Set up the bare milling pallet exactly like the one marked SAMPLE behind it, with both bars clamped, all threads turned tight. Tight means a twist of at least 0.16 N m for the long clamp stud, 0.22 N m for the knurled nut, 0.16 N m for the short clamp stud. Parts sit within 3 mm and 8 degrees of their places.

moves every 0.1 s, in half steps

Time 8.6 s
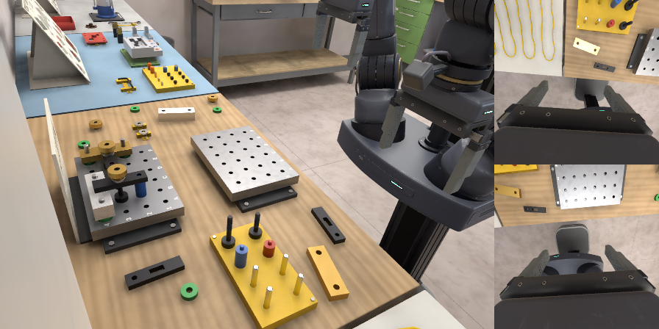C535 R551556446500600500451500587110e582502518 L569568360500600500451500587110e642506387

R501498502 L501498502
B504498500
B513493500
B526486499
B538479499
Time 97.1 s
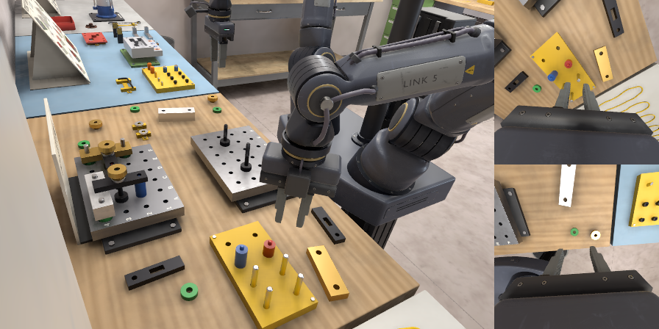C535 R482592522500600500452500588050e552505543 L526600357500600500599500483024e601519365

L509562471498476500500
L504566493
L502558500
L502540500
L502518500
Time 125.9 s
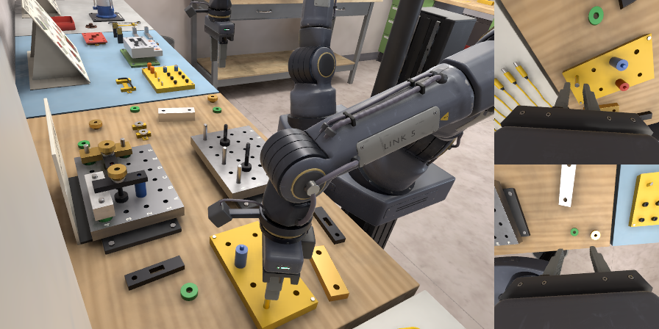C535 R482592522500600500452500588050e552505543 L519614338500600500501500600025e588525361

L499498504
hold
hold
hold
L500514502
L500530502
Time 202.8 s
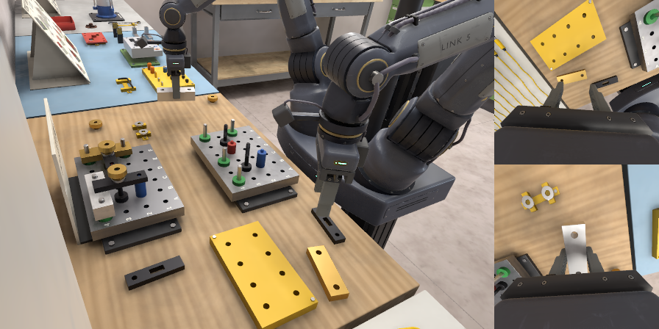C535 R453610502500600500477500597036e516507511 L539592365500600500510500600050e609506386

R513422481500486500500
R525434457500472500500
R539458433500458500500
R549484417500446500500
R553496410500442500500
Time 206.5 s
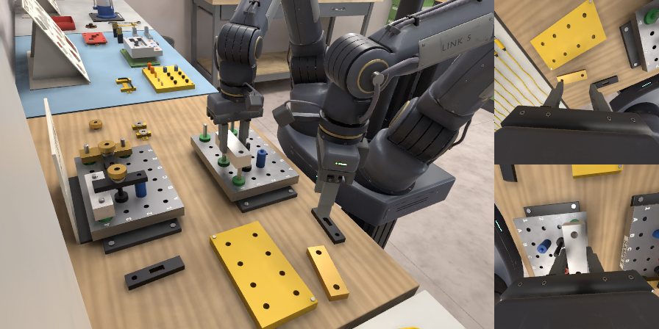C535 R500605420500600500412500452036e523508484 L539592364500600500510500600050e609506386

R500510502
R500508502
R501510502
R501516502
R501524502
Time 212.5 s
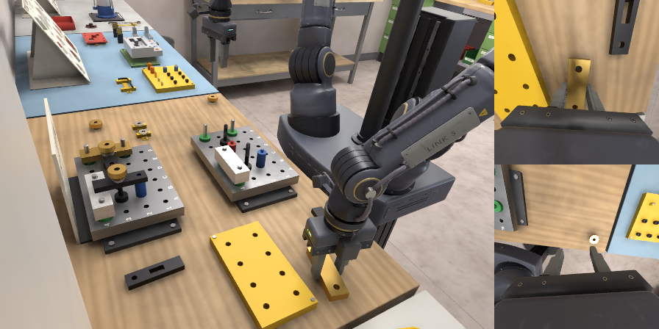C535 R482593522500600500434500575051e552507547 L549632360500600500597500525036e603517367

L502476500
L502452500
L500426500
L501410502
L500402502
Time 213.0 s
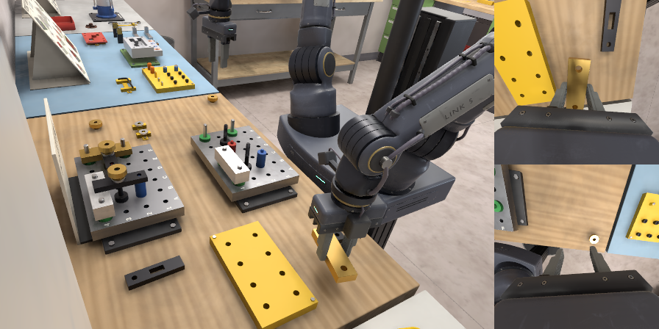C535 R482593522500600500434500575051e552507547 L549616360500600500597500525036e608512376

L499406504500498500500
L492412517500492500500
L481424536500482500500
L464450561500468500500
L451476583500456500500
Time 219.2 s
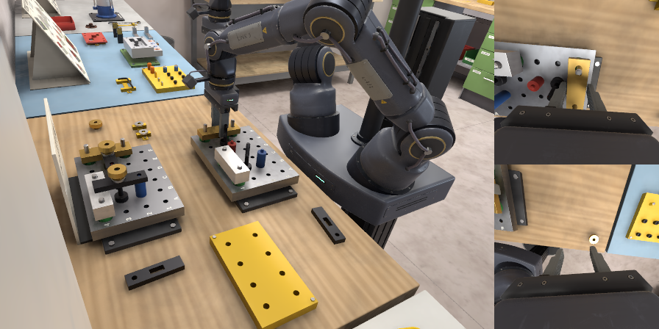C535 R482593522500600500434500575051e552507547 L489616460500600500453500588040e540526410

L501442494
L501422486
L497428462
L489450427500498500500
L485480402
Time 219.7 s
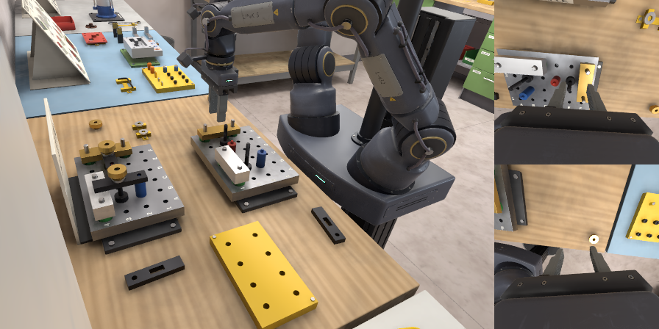C535 R482593522500600500434500575051e552507547 L488601450500600500452500588040e547521405

L482492389500498500500e519504441
L483498387
L483498387
L482498389500498500500
L482498390
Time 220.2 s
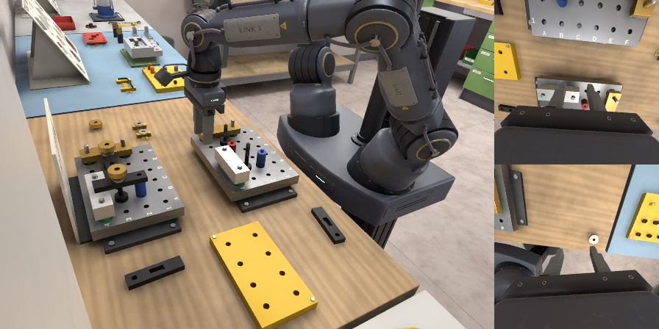C535 R482593522500600500434500575051e552507547 L482601420500600500451500587040e551522391

L483498387
L484498389
L482500389500498500500
L482500390e499526463
L483500387498498500500e496528464
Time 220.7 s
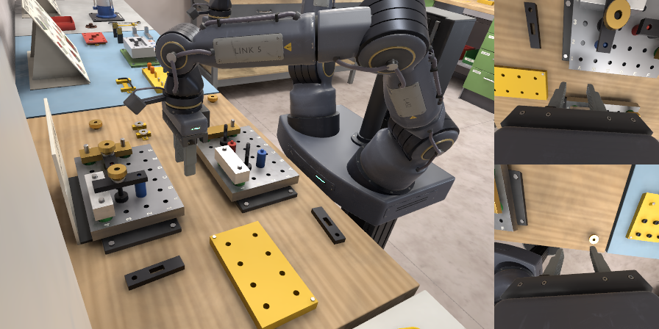C535 R482593522500600500434500575051e552507547 L477601391500600501450500587040e553526381

L483498387e494530468
L483498393500498500500
L484498391
L483504393
L483512401
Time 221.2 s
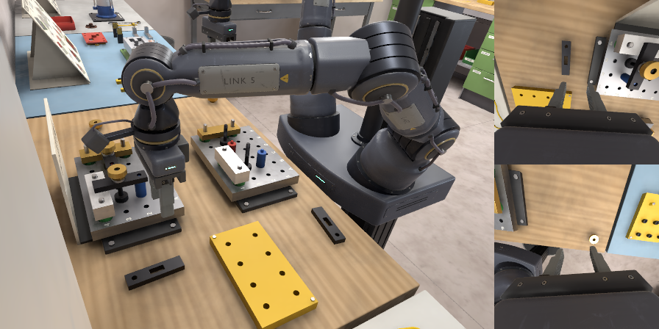C535 R482593522500600500434500575051e552507547 L472601363500600501449500586040e550535374

L487530421498498500500
L493550451
L499566479
L502572492500500502500
L502566499
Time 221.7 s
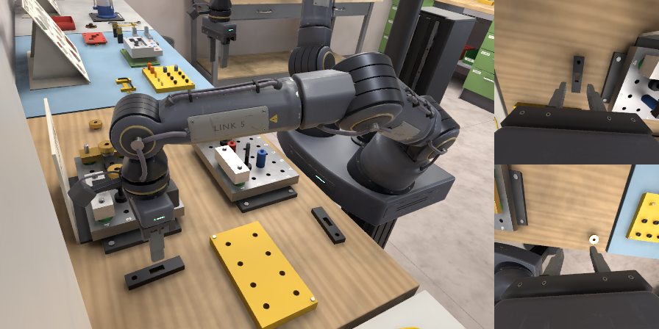C535 R482593522500600500434500575051e552507547 L470616353500600500449500586040e546545370

L502560500
L502540500
L502518500
L501504502
hold
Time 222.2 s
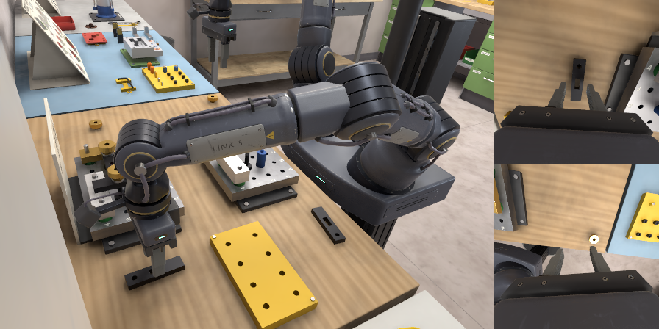C535 R482593522500600500434500575051e552507547 L470624353500600500449500586040e545548369

hold
L502498500
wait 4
L501498502
hold
hold
hold
L502516500
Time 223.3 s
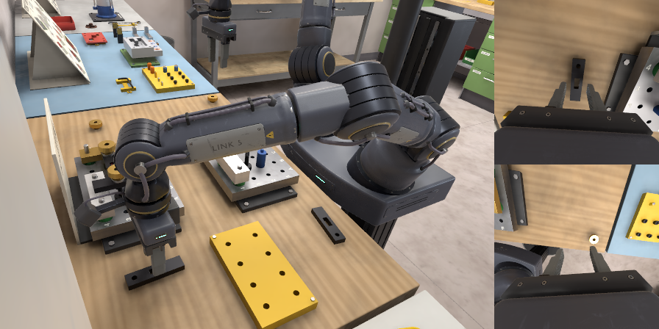C535 R482593522500600500434500575051e552507547 L470624354500600500449500586040e545548369

L501534502
L501540502e494524492
L502532500
L502520500
hold
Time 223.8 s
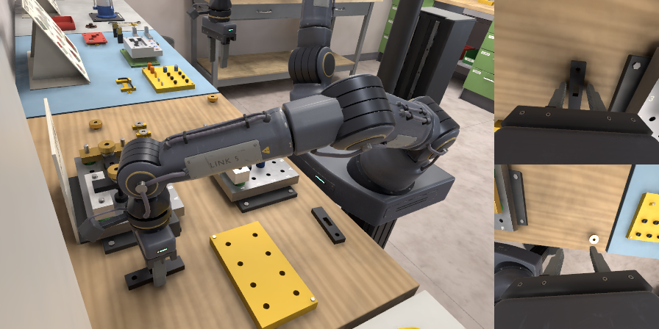C535 R482593522500600500434500575051e552507547 L470632354500600500449500586040e544552368

hold
L502498500500500500460
hold
hold
hold
hold
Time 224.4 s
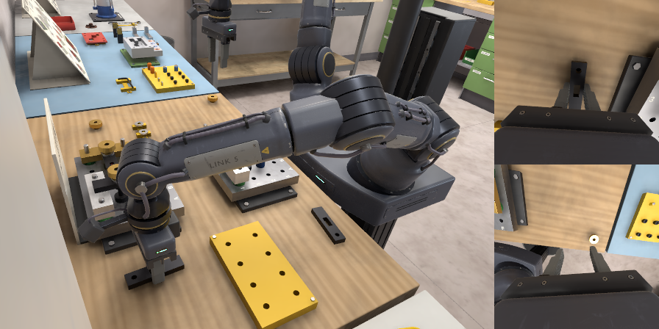C535 R482593522500600500434500575051e552507547 L470632354500600500448500586026e544552368

hold
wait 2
L502478499
L502454500
L503428505
L507418514500496500500
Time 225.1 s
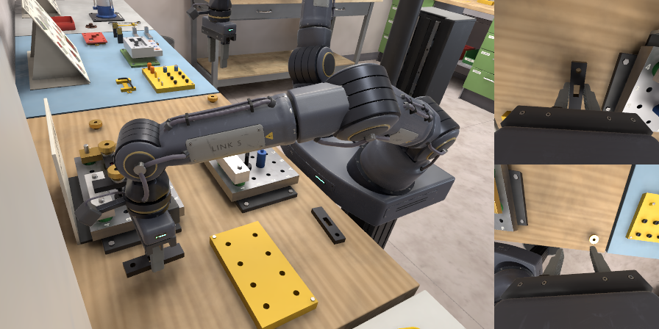C535 R482593522500600500434500575051e552507547 L470622355500600500448500586026e545548369

L511426538500482500500
L517442566500470500500
L526464589500460500500
L527476599500456500500
L529484602500454500500e518456527
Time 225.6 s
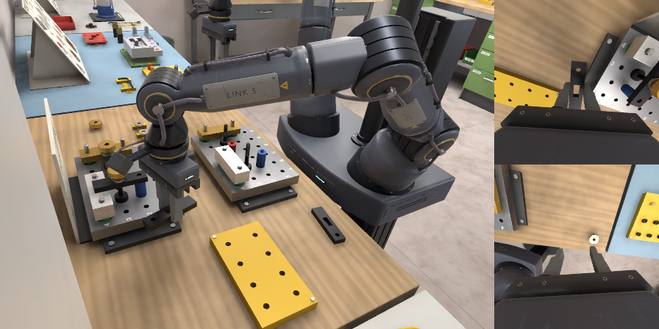C535 R482593522500600500434500575051e552507547 L475611374500600500424500565026e550534375

L528484604500452500500
L529484602500452500500
L529484602500454500500
L528484604502452500500
L528484604502452500500
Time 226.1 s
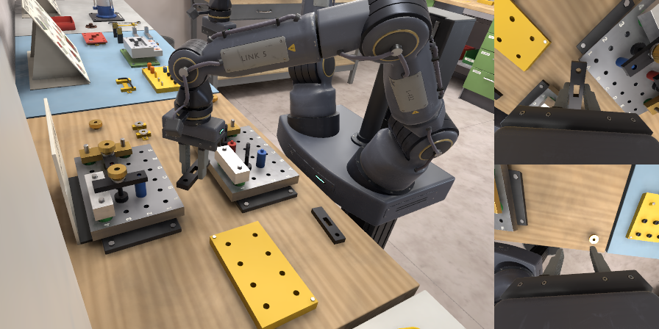C535 R482593522500600500434500575051e552507547 L482608401500600500404500528026e554523385

L529484602500452500500
L529484600500454500500
L528484604500452500500
L529484602500454500500
L529484600500454500500
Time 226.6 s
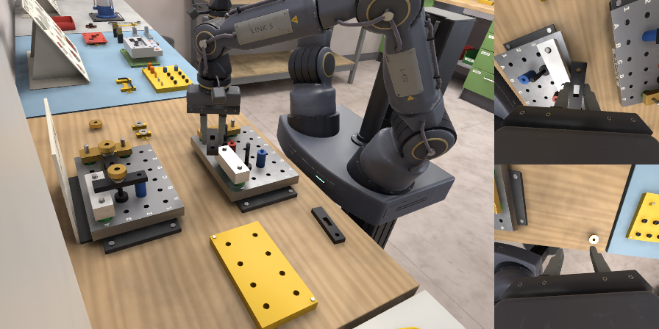C535 R482593522500600500434500575051e552507547 L489605428500600499401500486026e555516399

L529484600502454500500e501484548
L528484597502454500500e499488547
L524488586500460500500e499490545
L518500562500470500500
L512510536500482502500
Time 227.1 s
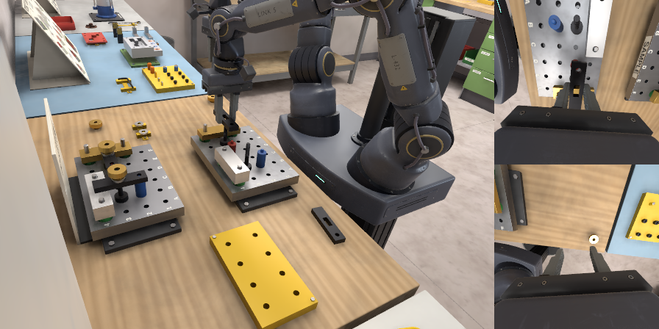C535 R482593522500600500434500575051e552507547 L494603449500600500412500453026e555513411

L507510514
L505504505
hold
L502498499
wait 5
L502498499
hold
hold
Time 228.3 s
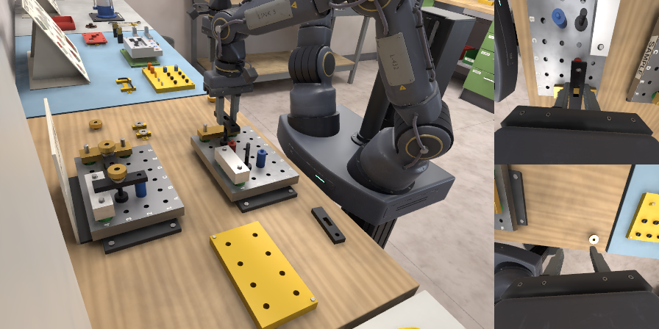C535 R482593522500600500434500575051e552507547 L494604450500600499412500452026e555513412

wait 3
L504502499502500500500
L504508499
L504510499502500500500
L502512499
L502520500
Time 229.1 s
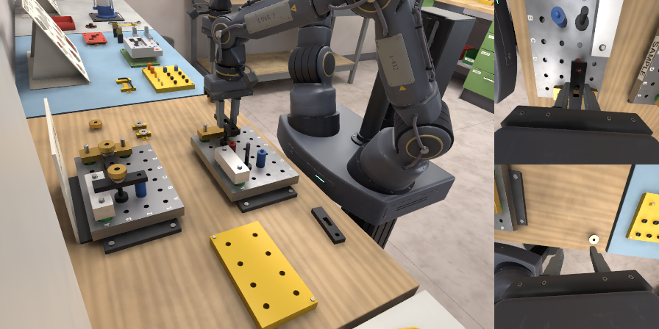C535 R482593522500600500434500575051e552507547 L495607450500600501412500452026e554513412

L502528500
L502530499
L502530499
L504518499
hold
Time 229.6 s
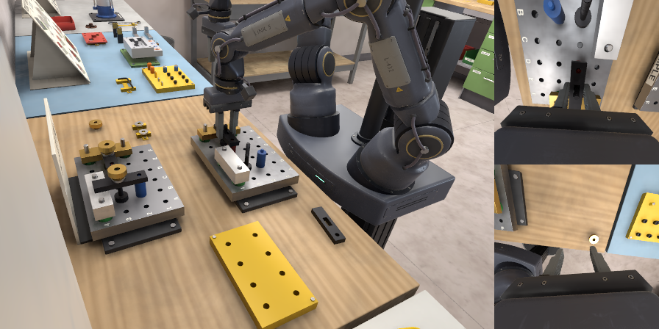C535 R482593522500600500434500575051e552507547 L495614450500600501412500452026e551515413

hold
L502500499500500500510
L502500499500500500508
hold
hold
hold
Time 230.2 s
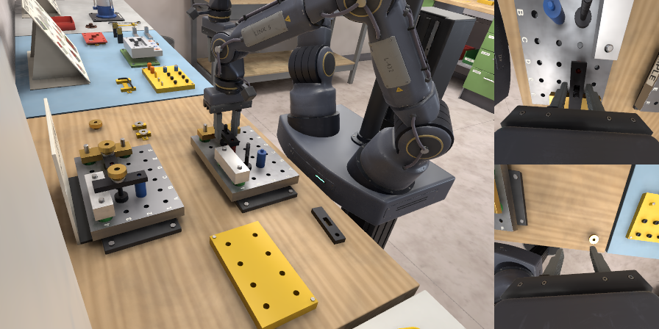C535 R482593522500600500434500575051e552507547 L495615450500600501412500452034e551516413

hold
L502486500
L502466500
L510450492500512500507
L526446480500532500500
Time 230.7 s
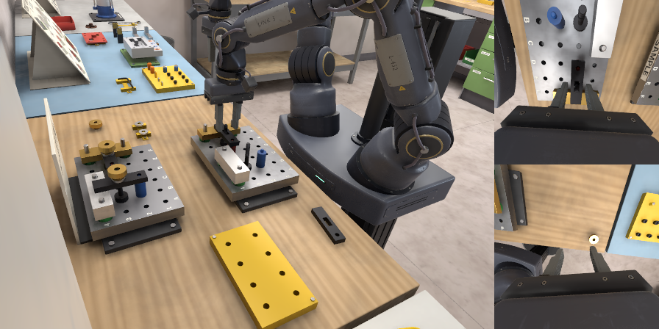C535 R482593522500600500434500575051e552507547 L496607449500600501409500458034e554514412

L540458464500554500500
L548478454500570500500e541488444
L552494449500580500500
L554500449500582500500
L556500450500584500500
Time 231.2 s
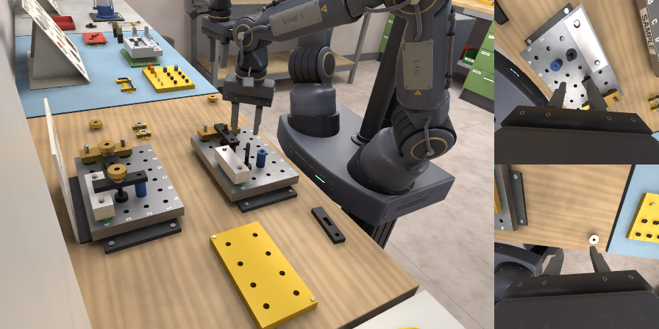C535 R482593522500600500434500575051e552507547 L508604437500600501403499522041e565510399

L556498448500584500500
L556498448499582498500
L556498450499582498500
L556500450500582500500
L556500450500582500500
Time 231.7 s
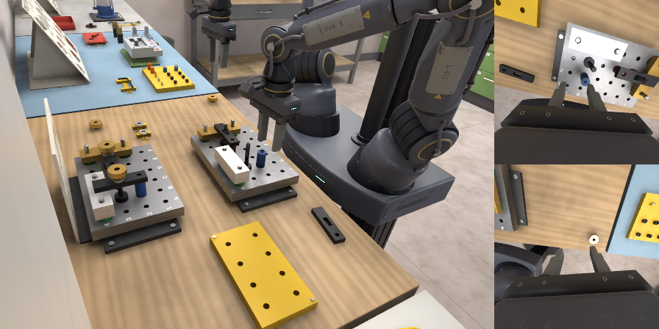C535 R482593522500600500434500575051e552507547 L522604424500600501443499582041e579508389

L556498450500582500500e560496474
L556498450498584500500e563496478
L556500448498584500500
L556500450499582498500
L556498450500584498500
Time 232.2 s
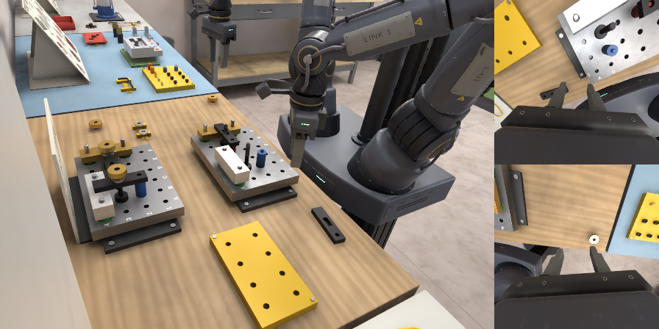C535 R482593522500600500434500575051e552507547 L536603411500600500514500599041e597506385

L556498450500584500500
L554498449500584500500
L554500449500582500500
L554502449500582500500
L553506451498582500500
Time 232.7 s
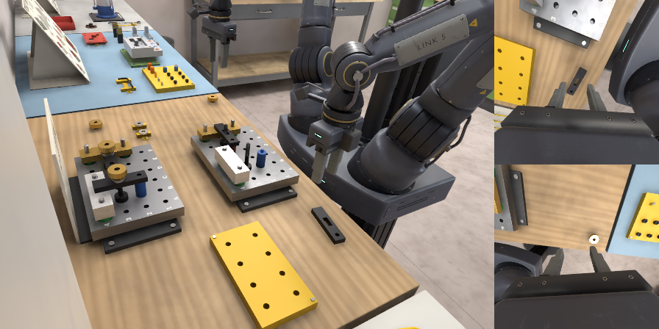C535 R482593522500600500434500575051e552507547 L548604399500600500573500568041e614503394

L545518460498568500500
L532542471500550500500
L519560482500530500500
L508570492
L502564499
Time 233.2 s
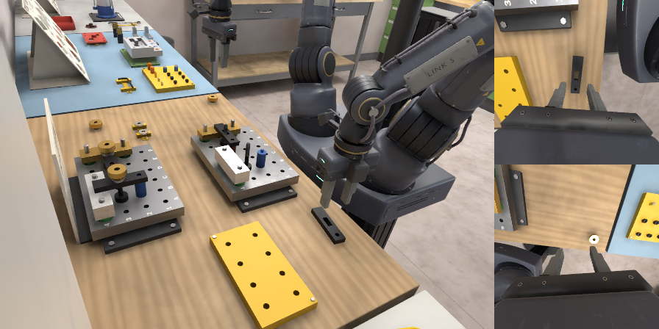C535 R482593522500600500434500575051e552507547 L555617392500600500593500536041e613504392

L501554502
L501538502
L500518500
hold
hold
L502500500
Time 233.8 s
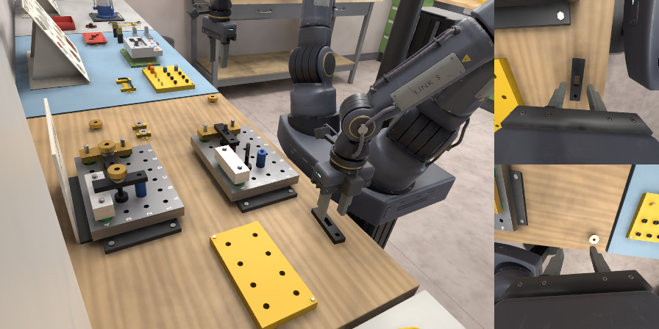C535 R482593522500600500434500575051e552507547 L555624392500600500593500536041e606506385

hold
hold
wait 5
L500516502500502500500
L500534502
L500538500
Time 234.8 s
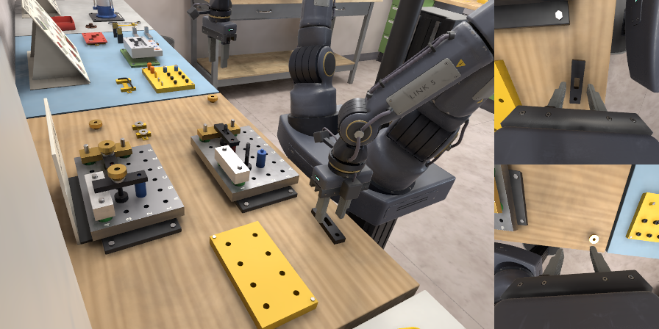C535 R482593522500600500434500575051e552507547 L555627392500600500594500535041e603508381

L502532500
L502520500
hold
hold
L502498500500500500460
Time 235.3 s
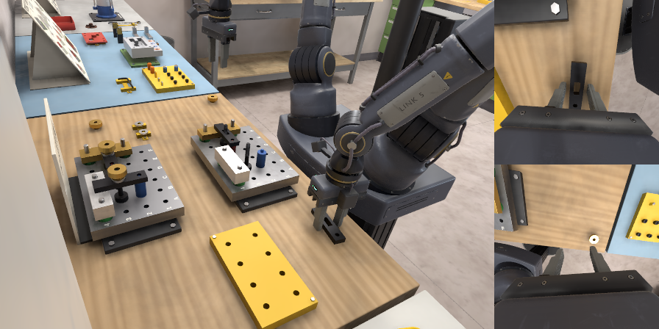C535 R482593522500600500434500575051e552507547 L555632392500600500594500535041e598510378

hold
hold
hold
hold
hold
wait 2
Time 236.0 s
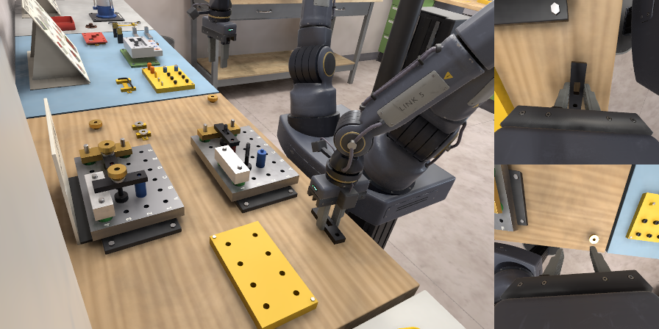C535 R482593522500600500434500575051e552507547 L555632392500600500594500535026e598510378

L502478500
L502454500
L502428500
L500414502500498500500
L487412511500484500500
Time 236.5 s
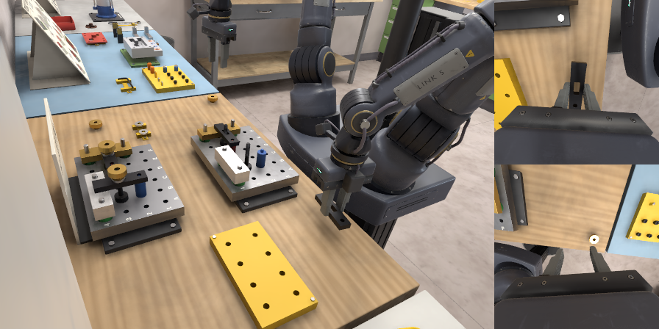C535 R482593522500600500434500575051e552507547 L555622392500600500594500535026e610505389

L470420521500468500500
L448442537500446500500
L433464547500428500500
L423478553500418500500
L423480555502416500500
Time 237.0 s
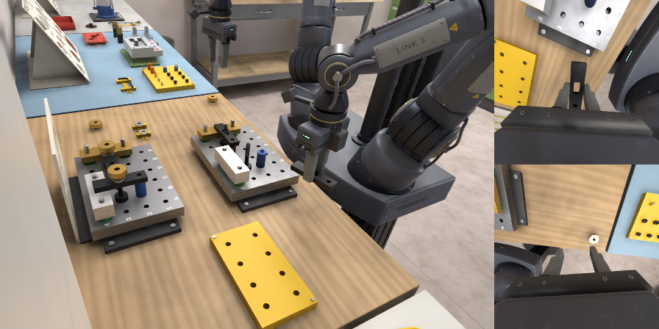C535 R482593522500600500434500575051e552507547 L541605402500600499564500577026e605505387

L422480557501416502500
L422480557500414502500
L425480556500416500500
L425480556501414502500
L427480554500418502500e424512514
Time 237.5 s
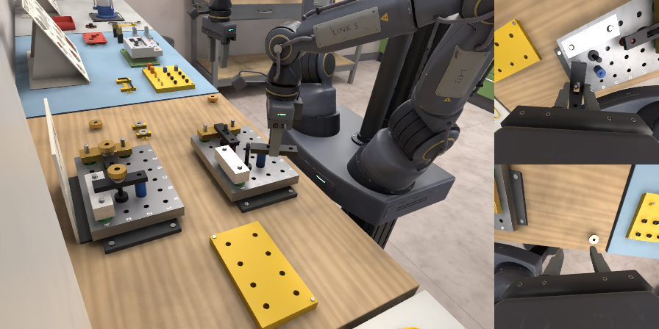C535 R482593522500600500434500575051e552507547 L520601417500600500492500600026e583508385

L437484548500426502500
L452496538500444502500
L472508522501466502500
L490510508502486500500
hold
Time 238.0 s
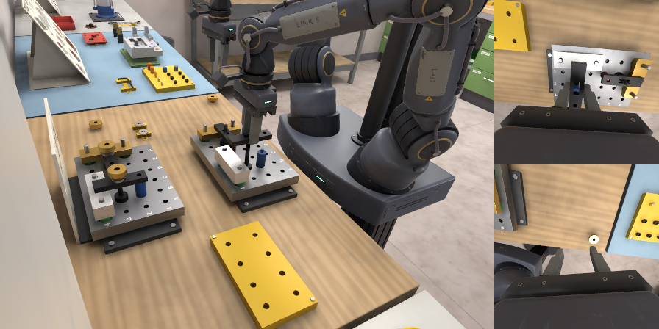C535 R482593522500600500434500575051e552507547 L509601425500600500452500588026e571511389

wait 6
L504498499
hold
hold
hold
L502504500
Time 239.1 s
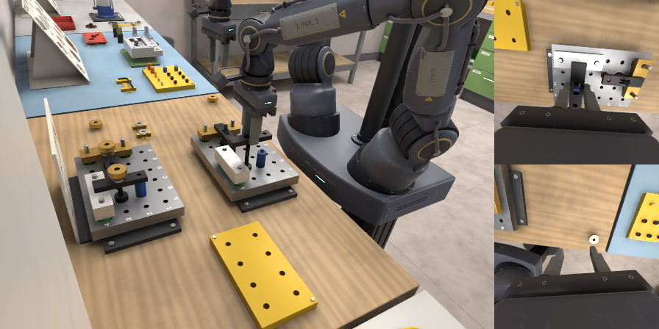C535 R482593522500600500434500575051e552507547 L509601425500600500452500588026e571511389

L502508500500500502500
L502510500
L502510500
L502520499
L502528499
